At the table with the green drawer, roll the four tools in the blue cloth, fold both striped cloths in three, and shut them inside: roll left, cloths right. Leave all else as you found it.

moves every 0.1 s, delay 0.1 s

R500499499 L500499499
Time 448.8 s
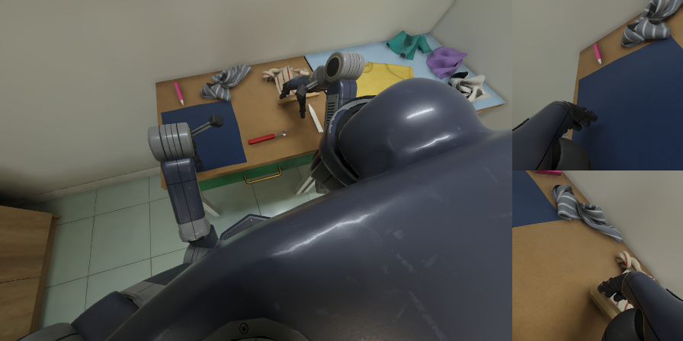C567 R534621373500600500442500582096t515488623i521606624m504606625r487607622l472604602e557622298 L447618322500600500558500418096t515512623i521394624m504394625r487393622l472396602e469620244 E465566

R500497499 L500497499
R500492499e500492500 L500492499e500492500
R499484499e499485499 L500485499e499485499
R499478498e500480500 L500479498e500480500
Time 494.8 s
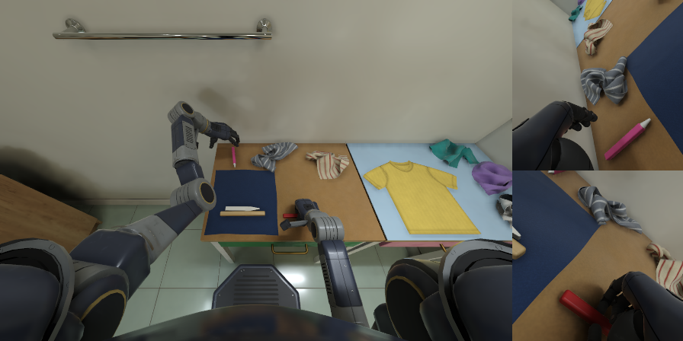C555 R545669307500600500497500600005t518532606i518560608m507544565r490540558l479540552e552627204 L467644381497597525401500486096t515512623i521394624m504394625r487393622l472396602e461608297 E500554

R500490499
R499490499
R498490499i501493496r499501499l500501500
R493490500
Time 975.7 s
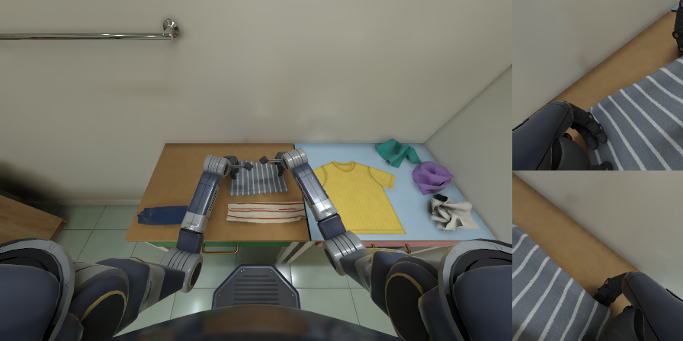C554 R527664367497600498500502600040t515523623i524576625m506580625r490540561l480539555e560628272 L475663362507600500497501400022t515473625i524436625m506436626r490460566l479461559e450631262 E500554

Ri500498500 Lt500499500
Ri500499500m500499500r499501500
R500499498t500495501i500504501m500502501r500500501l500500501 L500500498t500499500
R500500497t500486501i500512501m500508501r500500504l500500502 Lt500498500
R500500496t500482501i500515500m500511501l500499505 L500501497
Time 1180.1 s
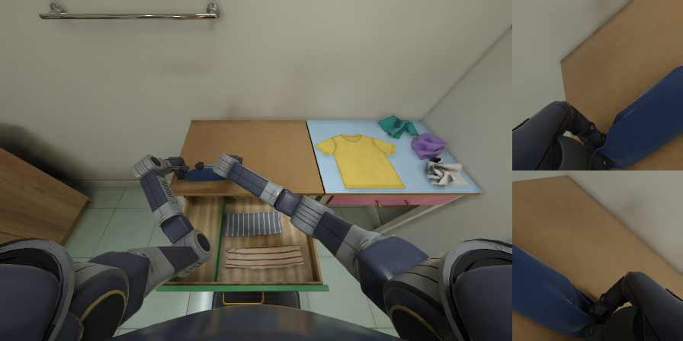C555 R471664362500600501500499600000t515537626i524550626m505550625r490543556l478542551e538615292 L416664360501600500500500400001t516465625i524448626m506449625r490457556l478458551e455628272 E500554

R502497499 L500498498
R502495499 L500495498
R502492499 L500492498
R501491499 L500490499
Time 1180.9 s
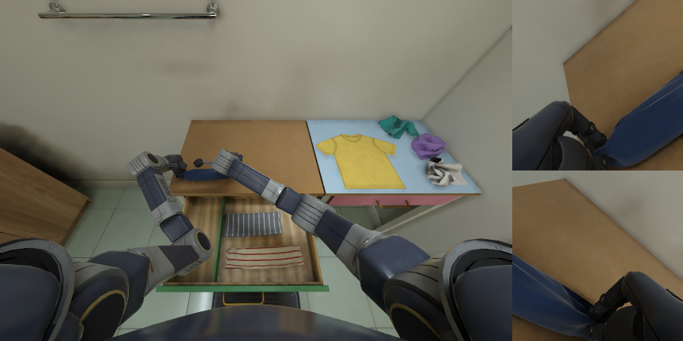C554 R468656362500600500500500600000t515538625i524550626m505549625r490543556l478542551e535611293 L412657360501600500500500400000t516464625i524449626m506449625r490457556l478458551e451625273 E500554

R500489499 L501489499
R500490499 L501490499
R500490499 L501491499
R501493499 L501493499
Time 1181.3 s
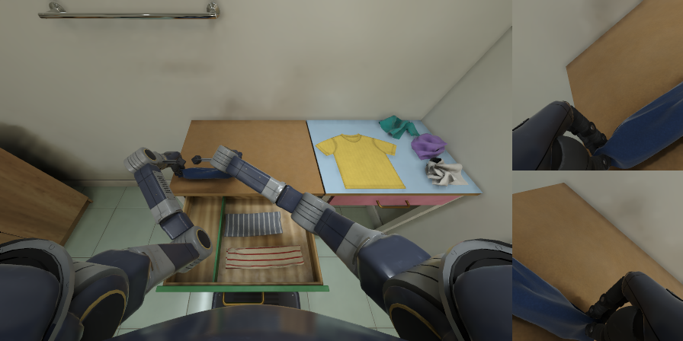C554 R467652362500600500500500600000t515538625i524550626m505549625r490543556l478542551e535611294 L412652360501600500500500400000t516464625i524449626m506449625r490457556l478458551e452625274 E500554

R501496499 L501495499
hold
hold
R501499499
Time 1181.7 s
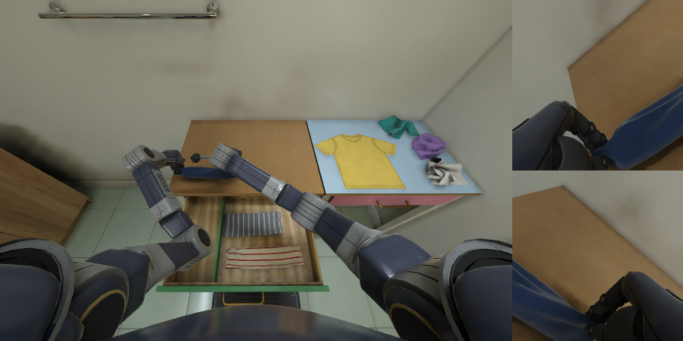C554 R467650362500600500500500600000t515538625i524550626m505549625r490543556l478542551e535610294 L412650360501600500500500400000t516464625i524449626m506449625r490457556l478458551e452624275 E500554

hold
hold
hold
hold
hold
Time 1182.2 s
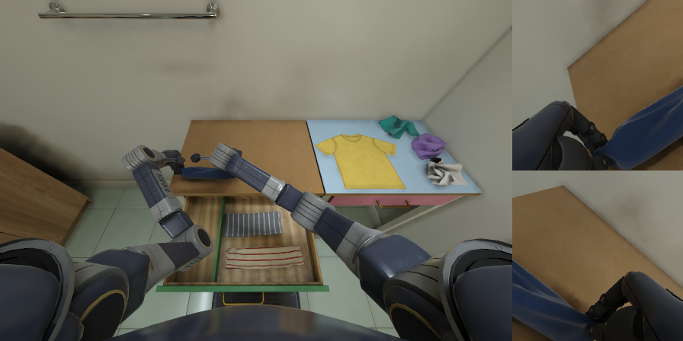C554 R467650362500600500500500600000t515538625i524550626m505549625r490543556l478542551e535610294 L412650360501600500500500400000t516464625i524449626m506449625r490457556l478458551e452624275 E500554

hold
hold
hold
hold
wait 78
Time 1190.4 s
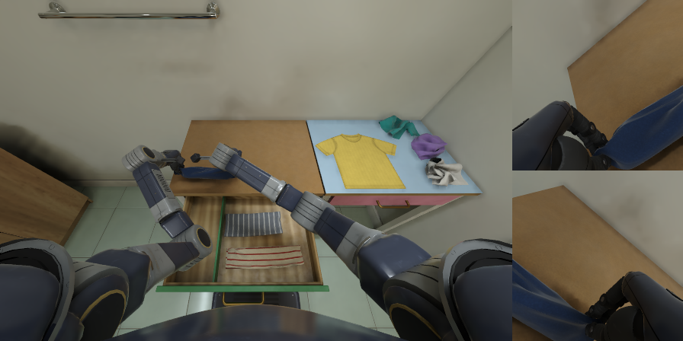C554 R467650362500600500500500600000t515538625i524550626m505549625r490543556l478542551e535610294 L412650360501600500500500400000t516464625i524449626m506449625r490457556l478458551e452624275 E500554

hold
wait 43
R501500499
R501502498 L500501499
R501504497 L500504499
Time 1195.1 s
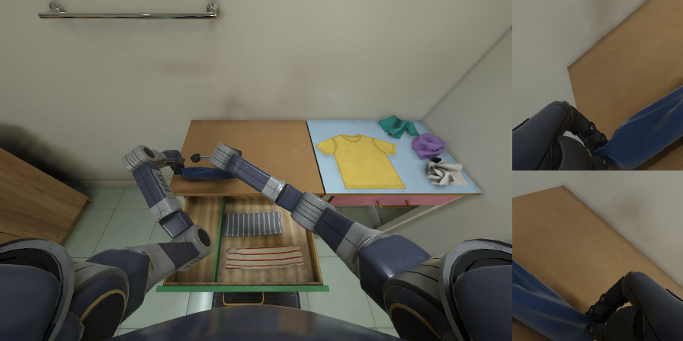C554 R467650362500600500500500600000t515538625i524550626m505549625r490543556l478542551e535610294 L412650360501600500500500400000t516464625i524449626m506449625r490457556l478458551e452624275 E500554

R501506497 L501505499
R501507497 L501506499
R501507497 L500507499
R501507497 L500507499
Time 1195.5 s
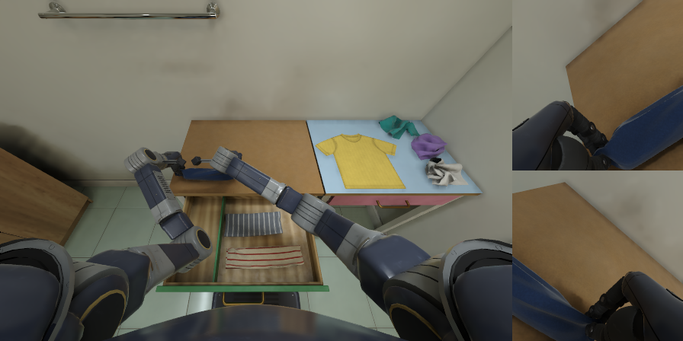C554 R467653361500600500500500600000t515538625i524550626m505549625r490543556l478542551e535611293 L412653360501600500500500400000t516464625i524449626m506449625r490457556l478458551e451625274 E500554

R501508496 L501507499
R502508496 L501507499
R502507496 L501506499
R501506496 L500506499
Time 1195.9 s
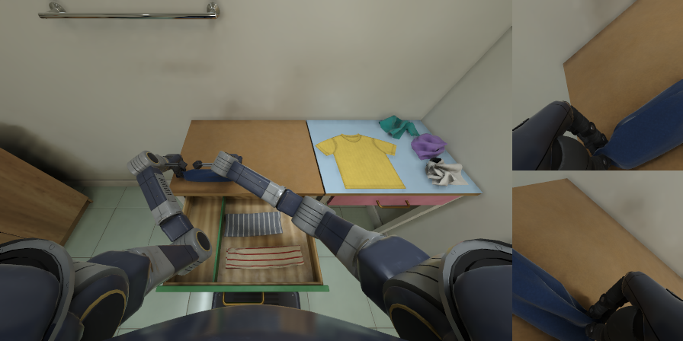C554 R468657360500600500500500600000t515538625i524550626m505549625r490543556l478542551e535613292 L412657360501600500500500400000t516464625i524449626m506449625r490457556l478458551e451625273 E500554

R501506497 L500506499
R501505497 L500504499
L501502499
R501501498
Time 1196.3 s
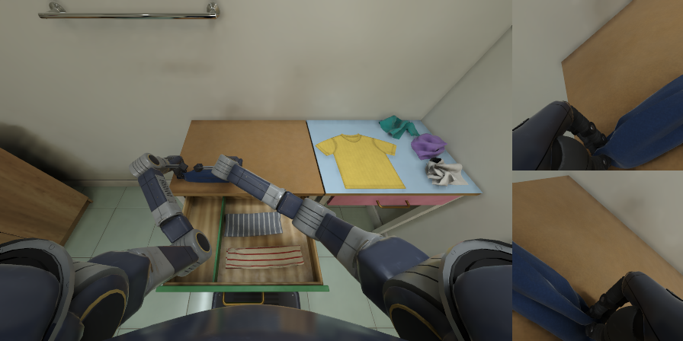C554 R468660359500600500500500600000t515538625i524550626m505549625r490543556l478542551e535614291 L412659360501600500500500400000t516464625i524449626m506449625r490457556l478458551e451626272 E500554

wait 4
Rt501514495m500496498
Rt500505497i499501500m501504500r500498502l501499502
Rt500492499i500513501m501515501r500499504l501498505
R501498499t500485500i500515500m501520501r500498509l501497506
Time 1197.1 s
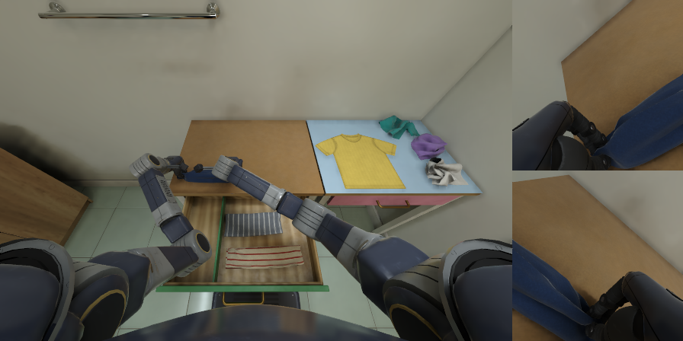C554 R468660359500600500500500600000t515538625i524550626m506550625r490543556l478542551e536614291 L412660360501600500500500400000t516464625i524449626m506449625r490457556l478458551e451626272 E500554

Rt500484500i500519499m500516500l500499506
Rt500491500i500512499m500508500l500499504
Rr500500502
Ri500501500l500500501
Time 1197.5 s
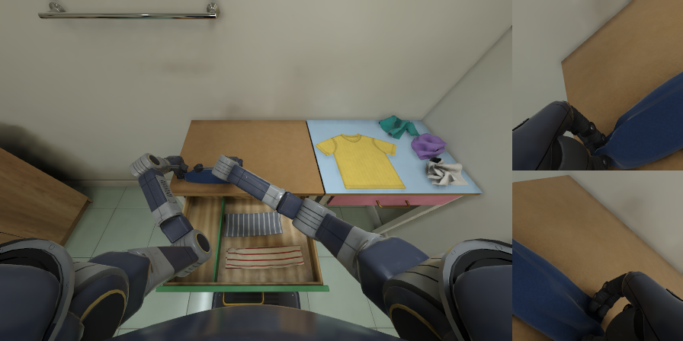C554 R468660359500600500500500600030t515524624i524569626m506570625r490541565l479539558e536614291 L412660360501600500500500400000t516464625i524449626m506449625r490457556l478458551e451626272 E500554

hold
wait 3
R501498499
R501497499
R501497499
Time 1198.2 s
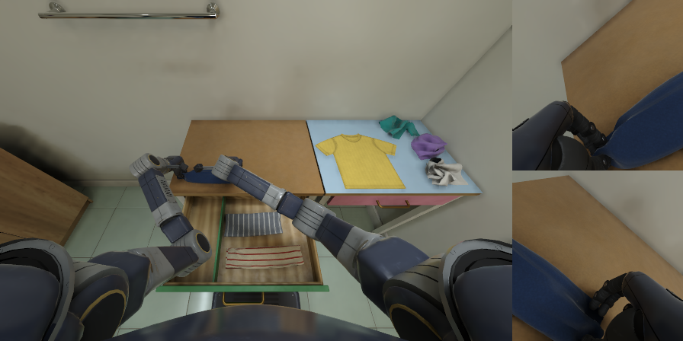C554 R468659359500600500500500600032t515523624i524570625m506570625r490541566l478539559e536614291 L412660360501600500500500400000t516464625i524449626m506449625r490457556l478458551e451626272 E500554

R501497499
hold
R500498499
hold
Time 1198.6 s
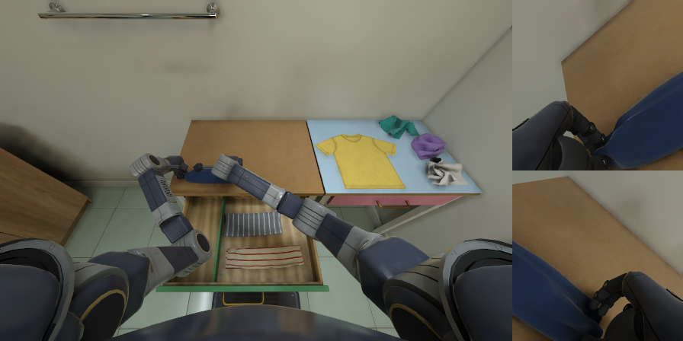C554 R468659359500600500500500600032t515523624i524570625m506570625r490541566l478539559e536614291 L412660360501600500500500400000t516464625i524449626m506449625r490457556l478458551e451626272 E500554

hold
R501498499
R501496499
R502492498
R502489498
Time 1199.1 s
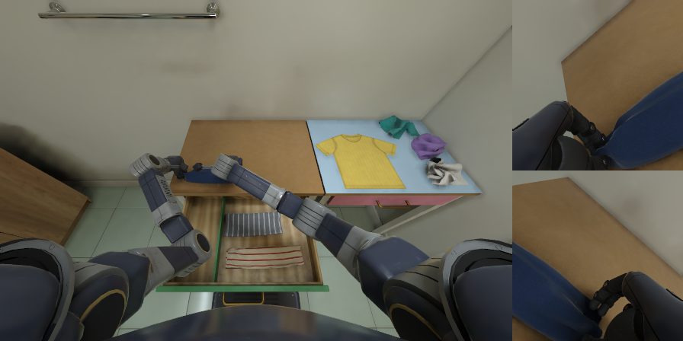C554 R468658359500600500500500600032t515523624i524570625m506570625r490541566l478539559e536613291 L412660360501600500500500400000t516464625i524449626m506449625r490457556l478458551e451626272 E500554

R501489498
R501489499
R501491499
R501494499
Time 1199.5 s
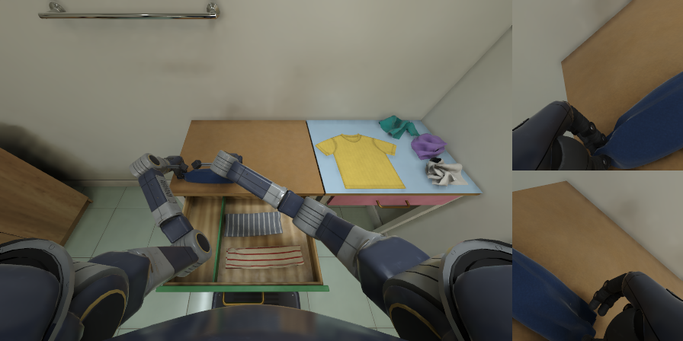C554 R468653359500600500500500600032t515523624i524570625m506570625r490541566l478539559e536613292 L412660360501600500500500400000t516464625i524449626m506449625r490457556l478458551e451626272 E500554

hold
hold
hold
R501501498t500499500i500501500m500501500
R500502498
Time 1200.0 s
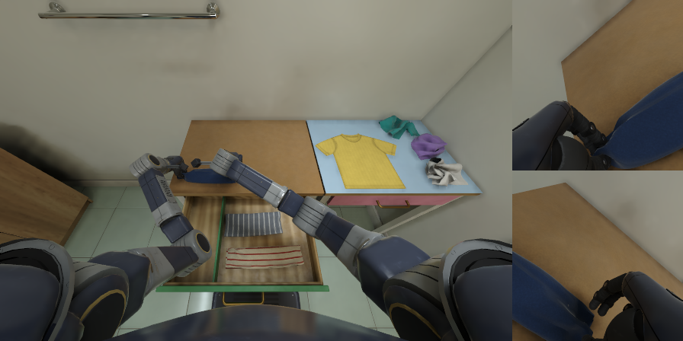C554 R468652358500600500500500600032t515523624i524570625m506570625r490541566l478539559e536613292 L412660360501600500500500400000t516464625i524449626m506449625r490457556l478458551e451626272 E500554

R500504497
R500506496
R500508496
R501508497
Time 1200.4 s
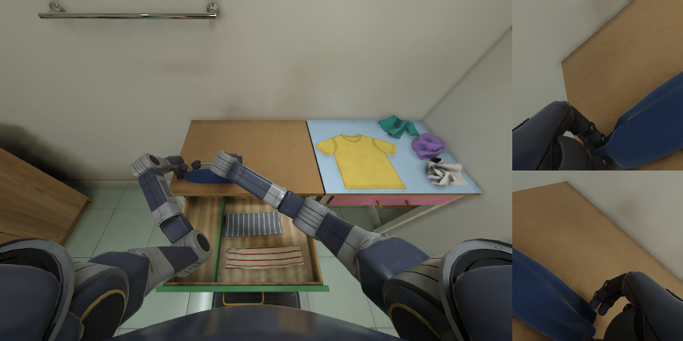C554 R468654358500600500500500600033t515523624i524571626m506571625r490541566l478539559e536614291 L412660360501600500500500400000t516464625i524449626m506449625r490457556l478458551e451626272 E500554

R501508498
R501508498
R500508499
R500509499
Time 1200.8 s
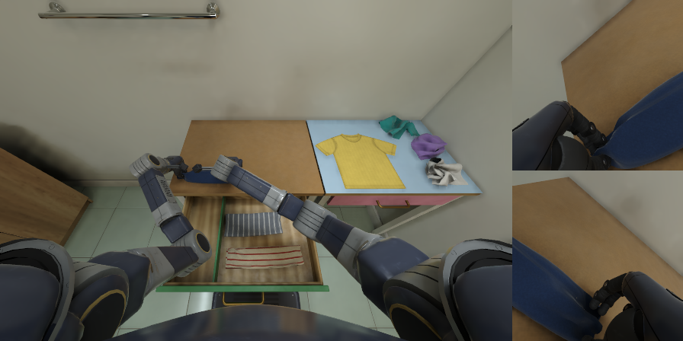C554 R468658357500600500500500600034t515522624i524571626m506571625r490541566l478539559e536615290 L412660360501600500500500400000t516464625i524449626m506449625r490457556l478458551e451626272 E500554

R501508499e501499502
R501507499
R501505500
R501504499
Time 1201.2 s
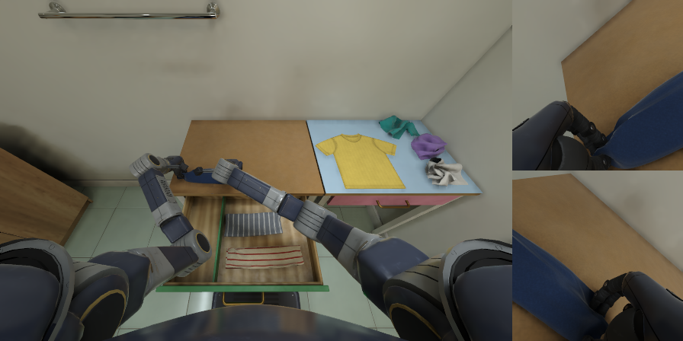C554 R468662357500600500500500600033t515522624i524571625m506571625r490541566l478539559e536615290 L412660360501600500500500400000t516464625i524449626m506449625r490457556l478458551e451626272 E500554

hold
Rm500502501
hold
Ri500502500
Rt500505500i500497500m500497501
Ri500496500m500496500
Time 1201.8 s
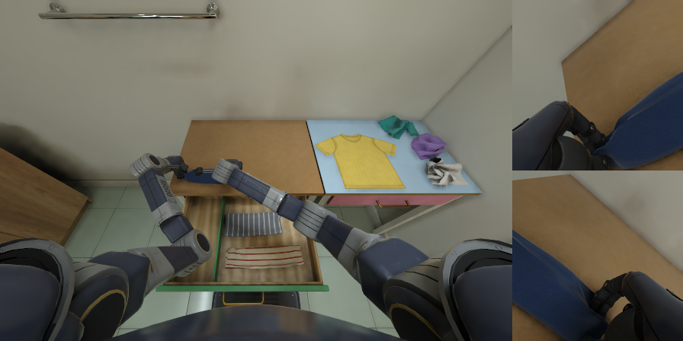C554 R467662358500600501500499600033t515522624i524570625m506570625r490541566l478539559e536615290 L412660360501600500500500400000t516464625i524449626m506449625r490457556l478458551e451626272 E500554

Rt500505500m500496500
Rt500505500i500496500m500496500
R502504497t500505500i500496500m500496500
Rt500505500i500496500m500496500
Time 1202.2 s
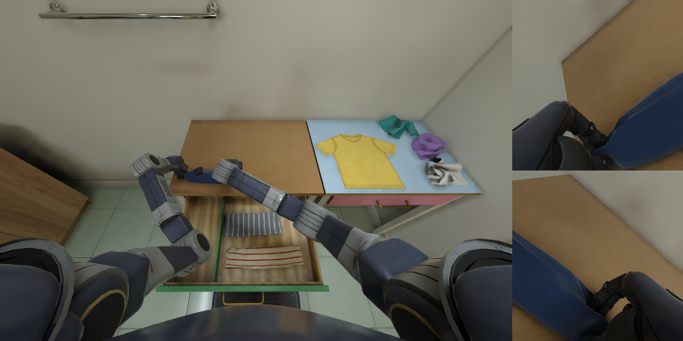C554 R467662358500600501500499600026t515526624i524567625m506566625r490541566l478539559e536615290 L412660360501600500500500400000t516464625i524449626m506449625r490457556l478458551e451626272 E500554

Rt500505500i500496500m500496501
Rt500505500i500495500m500496501
Rt500506499m500496500
Rt500506500i500495500m500495500
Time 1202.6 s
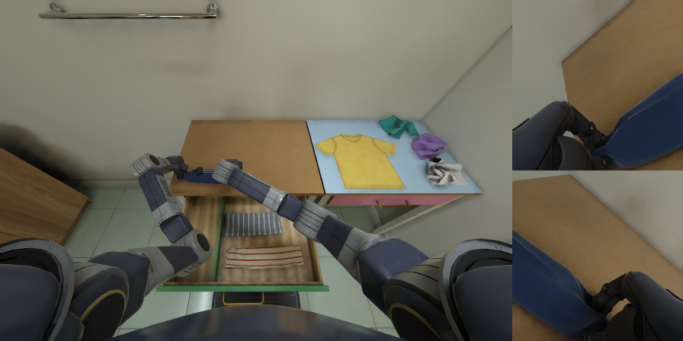C554 R467662358500600501500499600015t515531625i524562625m506561625r490541566l478539559e536615290 L412660360501600500500500400000t516464625i524449626m506449625r490457556l478458551e451626272 E500554

Rt500506500i500495500m500495500
Rt500505500i500495500m500496500
Rt500507499i500494500m500495500
Rt500507499i500494500m500495500
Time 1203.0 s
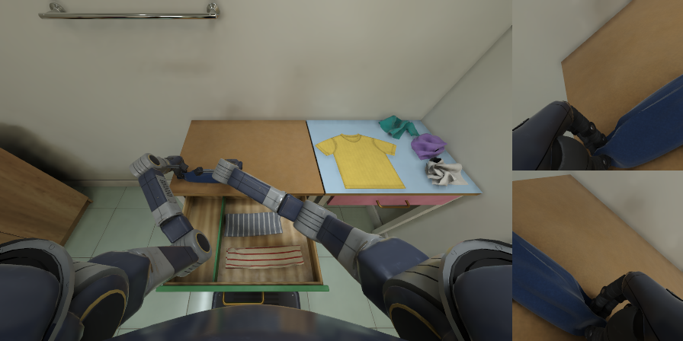C554 R467662358500600501500499600006t515535625i524557626m506556625r490541566l478539559e536615290 L412660360501600500500500400000t516464625i524449626m506449625r490457556l478458551e451626272 E500554

Rt500508499i500493499m500495500
Rt500503499i500492498
Rt500508498i499496499m499497499
Rt501514496i498494498m499495497r500500498l501500498
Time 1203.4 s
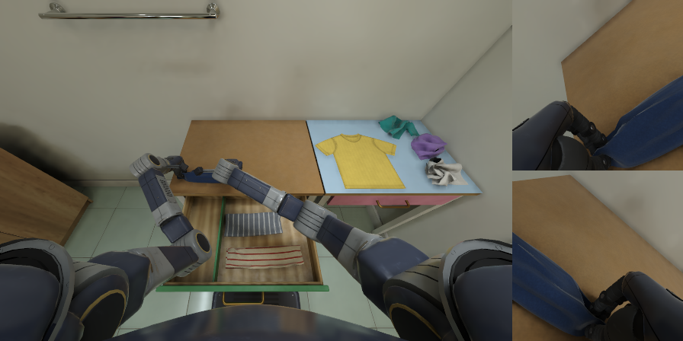C554 R467661358500600501500499600001t515536626i525552626m507553626r490541566l478539559e536615290 L412660360501600500500500400000t516464625i524449626m506449625r490457556l478458551e451626272 E500554

Rt501518494i497493497m499493496r500500497
Rl501501497
Rr500500497
Rr500500497l500500498
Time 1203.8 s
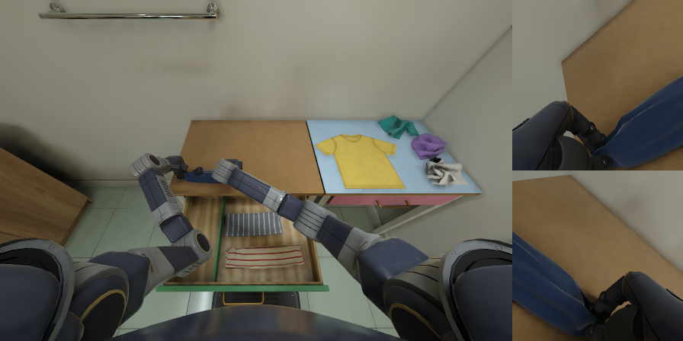C554 R467661358500600501500499600000t515537626i525552626m506552626r490541563l479540557e536615290 L412660360501600500500500400000t516464625i524449626m506449625r490457556l478458551e451626272 E500554

Rr500500497l500500498
Rr500500497l500500498
Rl500501498
Rr500501497l500501498
Rl500501498
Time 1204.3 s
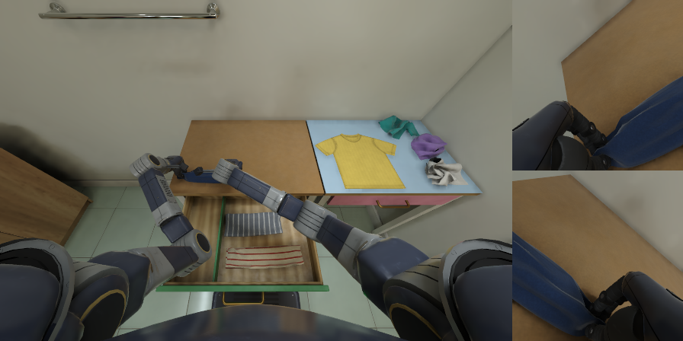C554 R467661358500600501500499600000t515537625i525552626m506552625r490541559l479540554e536615290 L412660360501600500500500400000t516464625i524449626m506449625r490457556l478458551e451626272 E500554

Rl500501498
Rr499501499
Rr499501499
hold
Rr500501499
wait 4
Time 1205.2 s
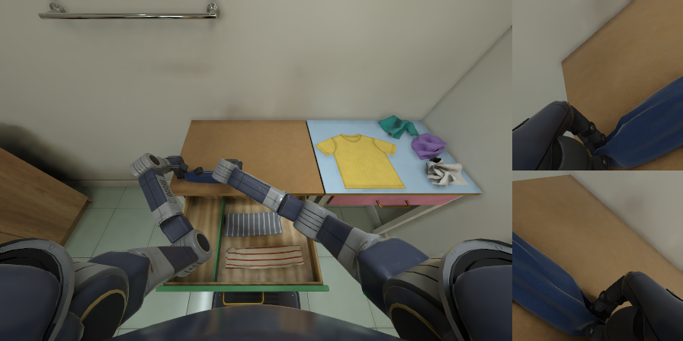C554 R467661358500600501500499600000t515537625i525552626m506552625r490543556l478542551e536615290 L412660360501600500500500400000t516464625i524449626m506449625r490457556l478458551e451626272 E500554

R502504498
R502502498 L500499499
R502500498 L500498499
R502497498 L501496500
R502495499 L501495500
R501493499 L501495499
R500491499 L501495498
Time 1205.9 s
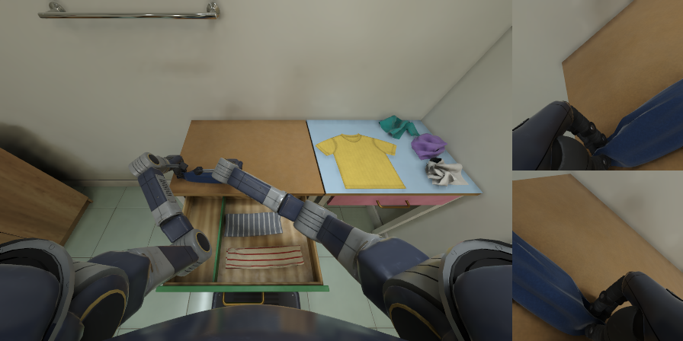C554 R468661357500600500500500600000t515537625i525551626m506552625r490543556l478542551e536615290 L412658360501600500500500400000t516464625i524449626m506449625r490457556l478458551e451626272 E500554

R500491499 L501494499
R501491499 L501494499
R501491499 L501493499
R501491499 L501493499
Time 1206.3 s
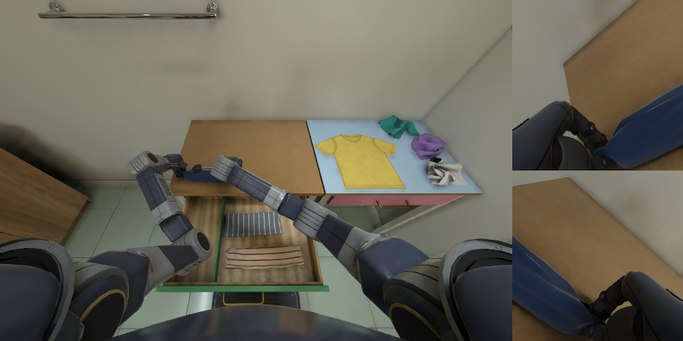C554 R468658357500600500500500600000t515537625i525551626m506552625r490543556l478542551e536614291 L412657360501600500500500400000t516464625i524449626m506449625r490457556l478458551e451625273 E500554

R501491499 L501493500
R500491499 L501493500
R500492499 L501494499
R501494499 L500496499
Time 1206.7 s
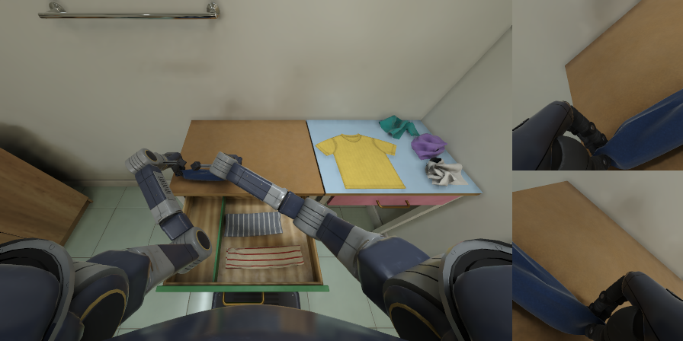C554 R468653357500600500500500600000t515537625i525551626m506552625r490543556l478542551e536613291 L412654360501600500500500400000t516464625i524449626m506449625r490457556l478458551e451625274 E500554

R501496499 L500497499
hold
hold
hold
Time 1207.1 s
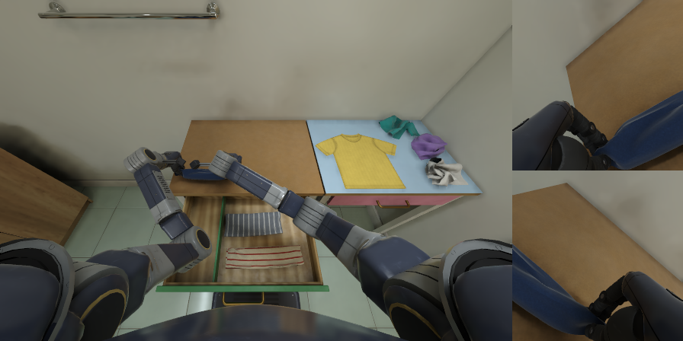C554 R467652357500600500500500600000t515537625i525551626m506552625r490543556l478542551e536613292 L412653360501600500500500400000t516464625i524449626m506449625r490457556l478458551e451625274 E500554

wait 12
L501498499
hold
hold
L501499499
hold
